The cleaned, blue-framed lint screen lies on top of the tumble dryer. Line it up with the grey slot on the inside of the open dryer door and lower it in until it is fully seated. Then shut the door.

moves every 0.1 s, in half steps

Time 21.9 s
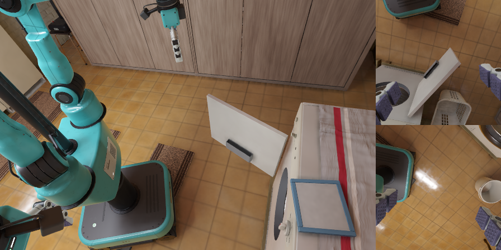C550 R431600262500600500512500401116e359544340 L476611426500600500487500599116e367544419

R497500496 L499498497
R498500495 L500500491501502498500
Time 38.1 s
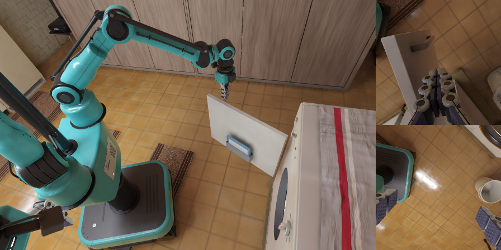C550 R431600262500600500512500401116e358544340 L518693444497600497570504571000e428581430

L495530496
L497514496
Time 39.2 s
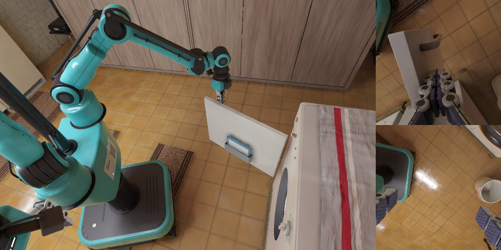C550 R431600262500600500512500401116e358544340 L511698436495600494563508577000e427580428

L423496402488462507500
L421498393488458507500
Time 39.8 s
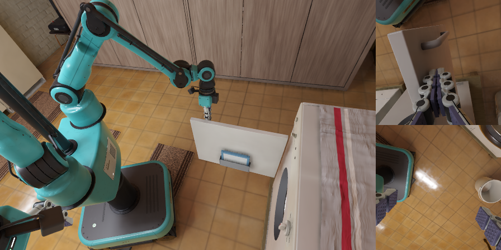C550 R431600262500600500512500401116e358544340 L494698409494598481532520593000e421571420

L454498366484454506500
L464498364482454505500
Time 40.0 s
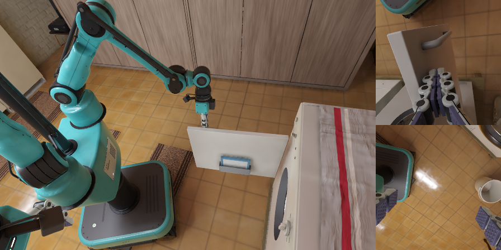C550 R431600262500600500512500401116e358544340 L492698401495597477523523595000e419569416

L474498363483454503500
L481498362481454502500
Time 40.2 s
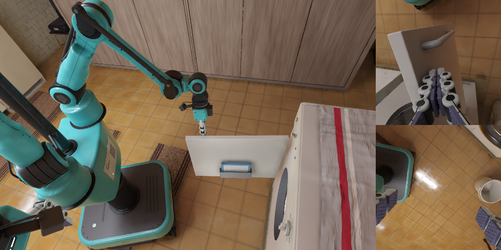C550 R431600262500600500512500401116e358544340 L489698388498596472507528596000e418568413

L491498360482454500500
L499498360482452500500
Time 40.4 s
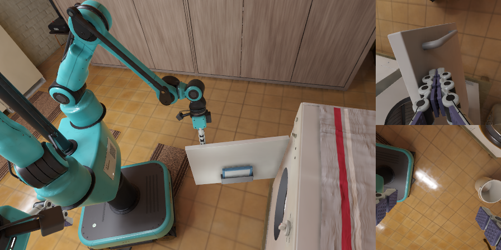C550 R431600262500600500512500401116e358544340 L488698380501595468498532595000e417568409

L508498359483452498500
L517498361484454497500
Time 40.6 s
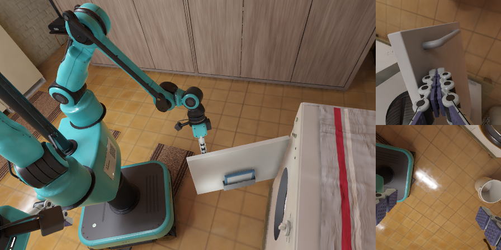C550 R431600262500600500512500401116e358544340 L489698366507593464483537591000e416568405

L525498363485454495500
L534498365483454494500
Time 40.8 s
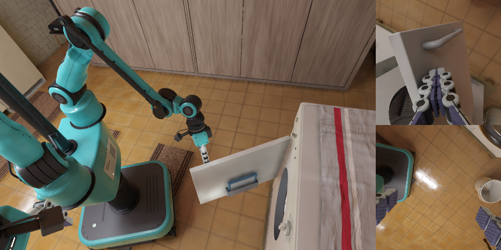C550 R431600262500600500512500401116e358544340 L490698358511592462475540588000e416569400

L543498367483454494500
L552498370484454492500
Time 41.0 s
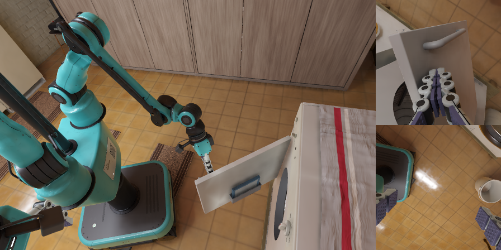C550 R431600262500600500512500401116e358544340 L494698345519589459462545581000e416571396

L561498374485454490500
L569498378485452490500
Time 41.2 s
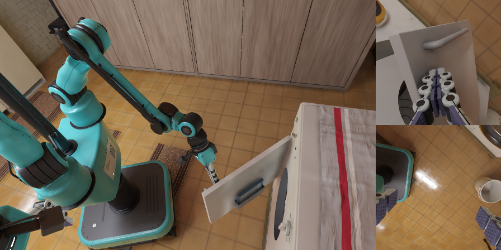C550 R431600262500600500512500401116e358544340 L499698335526587459453549574000e417573391

L577498384486452489500
L582498386488452488500
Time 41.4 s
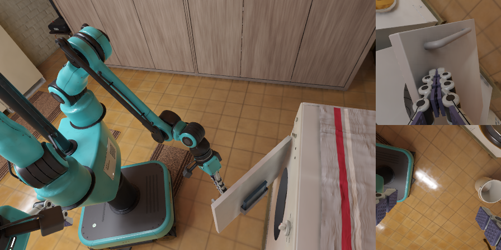C550 R431600262500600500512500401116e358544340 L505698326534585460445553565000e417576386

L589498394488454488500
L593498401489456486500
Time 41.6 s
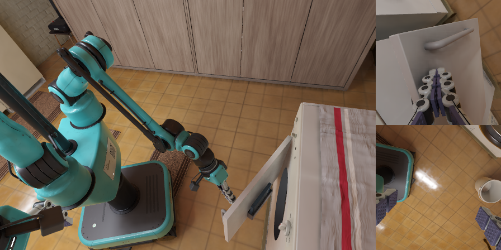C550 R431600262500600500512500401116e358544340 L512698317541583462439556556000e418580382

L594498412489458486500
L591498422491460487500
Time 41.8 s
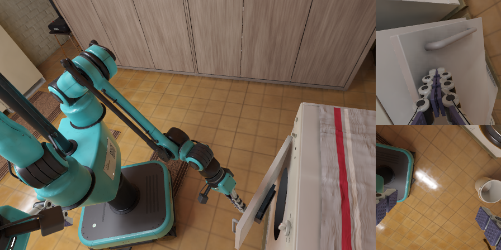C550 R431600262500600500512500401116e358544340 L520698310548580465435560547000e419585377

L583498436495464488500
L575498447495468491500
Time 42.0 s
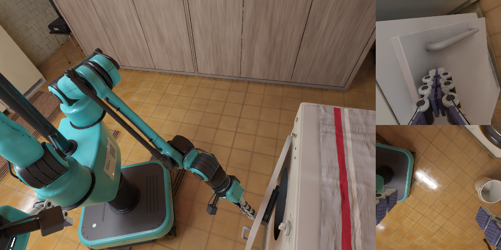C550 R431600262500600500512500401116e358544340 L526698305553579468432562540000e421590374

L565498458497474492500
L558498468498478495500
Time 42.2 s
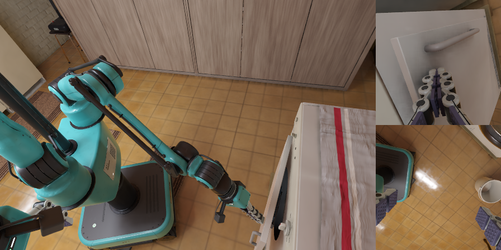C550 R431600262500600500512500401116e358544340 L531698302557577472430563534000e422595371

L548498474500482496500
L540498482501486498500
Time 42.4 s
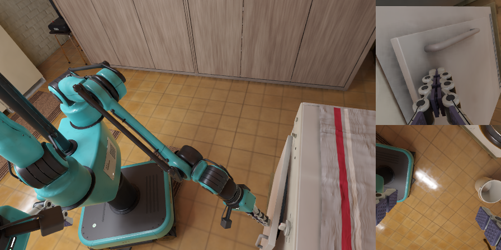C550 R431600262500600500512500401116e358544340 L535698300558577475429564531000e423599369

L534498485501490498500
L528498487501492498500
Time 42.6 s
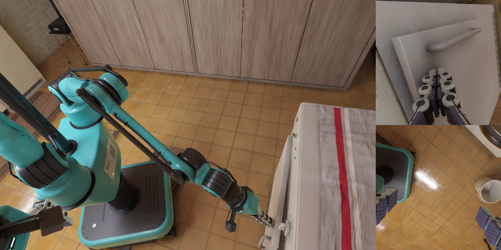C550 R431600262500600500512500401116e358544340 L537698299559577476428564529000e423602368

L528498489501494498500
L528498489499494497500
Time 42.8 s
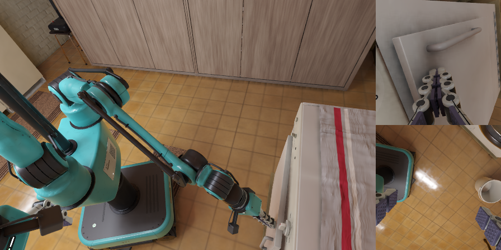C550 R431600262500600500512500401116e358544340 L539698298559577478428563527000e424605368

L525500490
L522500491499498497500
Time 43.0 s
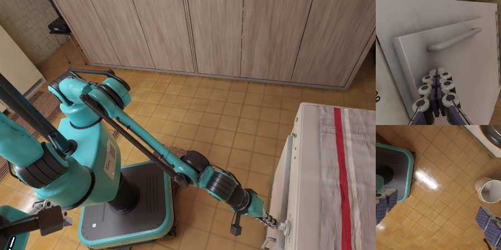C550 R431600262500600500512500401116e358544340 L541698298560577478427563526000e424607367

hold
L513500495
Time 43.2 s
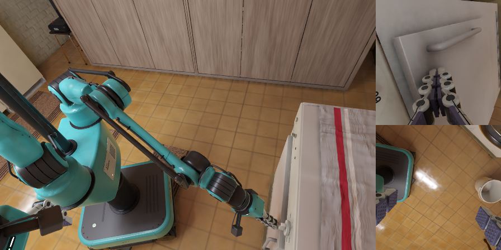C550 R431600262500600500512500401116e358544340 L541698298560577479427563526000e424608367

L513500495499500497500
hold
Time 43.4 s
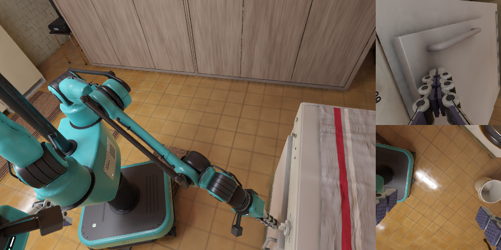C550 R431600262500600500512500401116e358544340 L541698298559578479427563526000e424608367

hold
hold
hold
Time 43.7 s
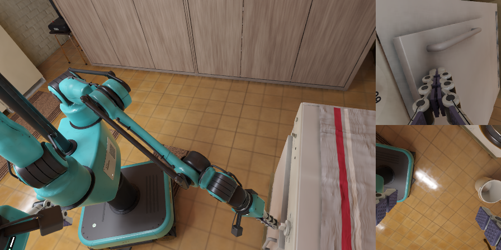C550 R431600262500600500512500401116e358544340 L541698298559578479427563526000e424608367

L503496499499502497510
L492490503499502497511
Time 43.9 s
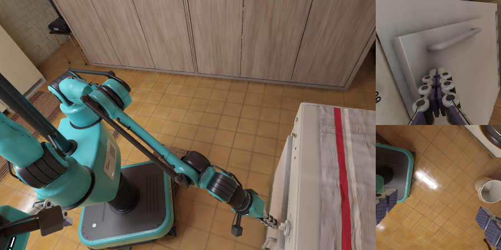C550 R431600262500600500512500401116e358544340 L541697298560577479427563526002e424608367

L473482509
L451474518499500497520
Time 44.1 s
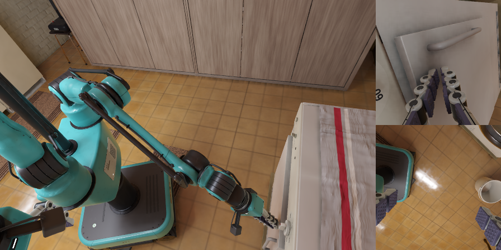C550 R431600262500600500512500401116e358544340 L539696298560577478427564526014e424605368

L430460524
L422448527501500498534
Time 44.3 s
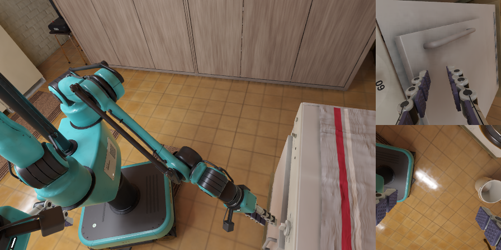C550 R431600262500600500512500401116e358544340 L534693300561576478428565525032e422598368

L417438529
L418430527502500501539
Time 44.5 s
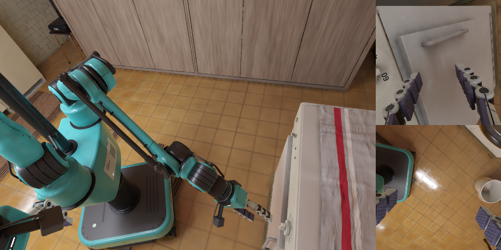C550 R431600262500600500512500401116e358544340 L529690302561576478428565526056e418590370

R499500497 L422426527
L430430524502500501523
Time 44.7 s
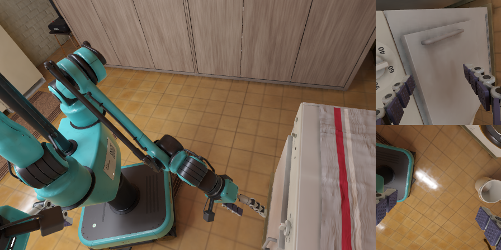C550 R431600262500600500512500401116e358544340 L523684304561576478428565526080e414583372

L442440518
L455454514
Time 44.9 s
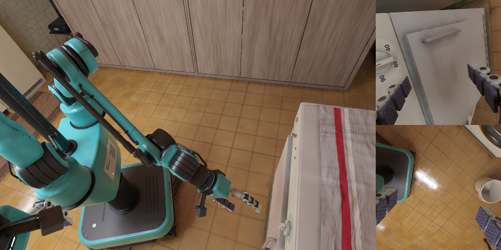C550 R431600262500600500512500401116e358544340 L518679306561576478428564526090e410577374

L472472507
hold
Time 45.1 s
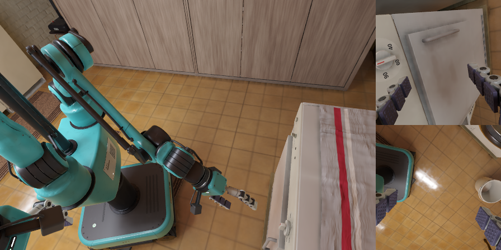C550 R431600262500600500512500401116e358544340 L515676307561577478428564526090e408574375

hold
hold
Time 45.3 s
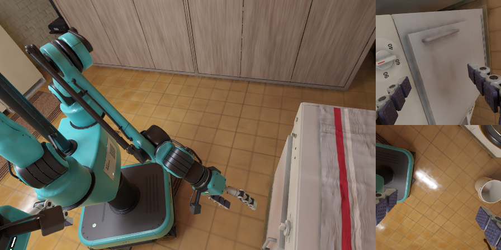C550 R431600262500600500512500401116e358544340 L514675307561577479428564526090e407573376

L498498499
hold
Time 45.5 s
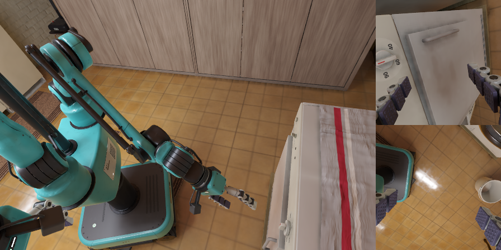C550 R431600262500600500512500401116e358544340 L514675307561577479428564526090e407573376

hold
hold
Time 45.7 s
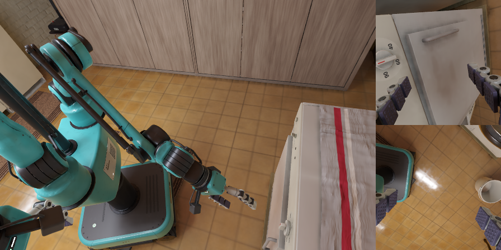C550 R431600262500600500512500401116e358544340 L514675307561577479428564526090e407573376

hold
hold
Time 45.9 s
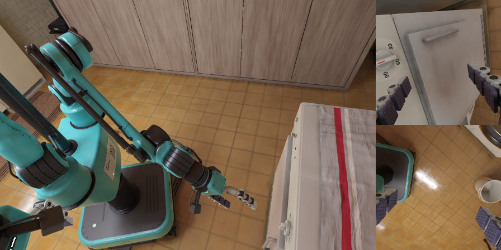C550 R431600262500600500512500401116e358544340 L514675307561577479428564526090e407573376

done
